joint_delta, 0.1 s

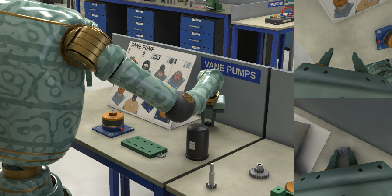R joints 60 30 -44 74 -150 84 141, 664 -212 17, 32 28 -91, 65 -76 0, 26. L joints 74 53 -63 128 121 -127 -99, 428 221 131, 0 0 -100, -55 -84 0, 60. Torso joints 194. Base. Camera -616 -1279 659, 64 70 -31, 74 -67 0

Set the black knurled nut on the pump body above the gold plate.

R503528497549517536489475 B500500500
